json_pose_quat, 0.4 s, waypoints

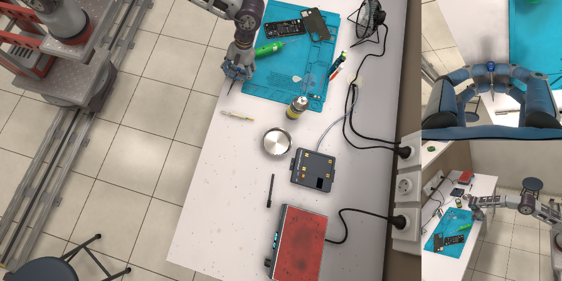R 1068 -54 2, -2 -17 -98, 99 -14 0, 9, tips 18 -13 130, 18 12 130, -18 9 129, -18 -10 131. Base. Camera 1138 -539 773, -11 27 -96, 96 29 -3
{"arm": {"position": [1.068, -0.054, 0.002], "rotation": [0.057, 0.752, 0.654, -0.065], "gripper": 0.009, "thumb": [0.018, -0.013, 0.130], "index": [0.018, 0.012, 0.130], "middle": [-0.018, 0.009, 0.129], "ring": [-0.018, -0.010, 0.131]}, "base": [0.000, 0.000, 0.000]}

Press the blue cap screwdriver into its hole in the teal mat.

{"arm": {"position": [1.068, -0.053, 0.014], "rotation": [0.057, 0.751, 0.654, -0.065], "gripper": 0.000, "thumb": [0.018, -0.008, 0.128], "index": [0.018, 0.003, 0.126], "middle": [-0.018, 0.002, 0.126], "ring": [-0.018, 0.000, 0.125]}}
